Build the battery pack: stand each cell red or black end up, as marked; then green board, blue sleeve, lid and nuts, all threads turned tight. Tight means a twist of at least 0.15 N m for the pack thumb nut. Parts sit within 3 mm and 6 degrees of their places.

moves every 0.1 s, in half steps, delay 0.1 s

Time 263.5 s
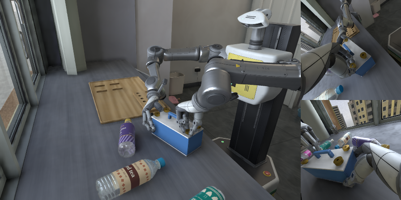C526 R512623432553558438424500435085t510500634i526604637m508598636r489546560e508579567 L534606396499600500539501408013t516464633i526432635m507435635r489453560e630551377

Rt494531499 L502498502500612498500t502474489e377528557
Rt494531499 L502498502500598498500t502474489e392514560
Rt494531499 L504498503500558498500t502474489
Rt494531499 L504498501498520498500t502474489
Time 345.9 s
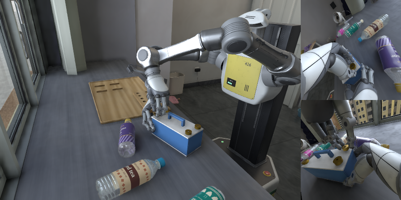C526 R512623433553557438424500435085t510501634i527605637m508599636r489546560e508578567 L506605428501600500454500589028t515471634i526427636m507427635r489457571e579530437

Rt490531498
Rt490531498
Rt490531498
Rt490531498
Rt490531498 L505498497
Rt490531498
Rt490531498
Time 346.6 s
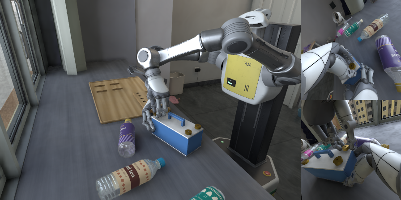C526 R512623433553557438424500435085t510501634i527605637m508599636r489546560e508578567 L506606428500600500454500589028t515471634i526427636m507427635r489457571e579530436

Rt491531498
Rt491531498
Rt491531498m499479497 Lt500499500i500501500
Rt491531498 Lt501495500i500505500m500504500
Rt491531498 Li500505500
Rt491531498 Lt501495500i500506500m500504500
Rt491531498 Lt501496500i500506500m500504500
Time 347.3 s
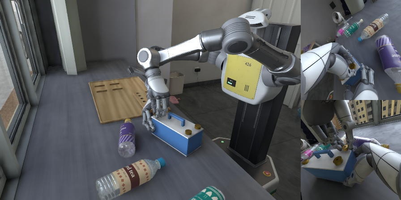C526 R512623433553557438424500435085t510501634i527605637m508599636r489546560e508578567 L506606428500600500454500589021t516468634i526431636m507430635r489457571e579530436

Rt491531498 Lt500501500i500501500m500504500
Rt491531498 Lt500498499i500503499m500501500
Rt491531498 Lt501490497i499505498m500503498r500500498
Rt491531498 Lt501486496i499507498m500504498r500500497
Rt491531498 Lt501487497r500500497
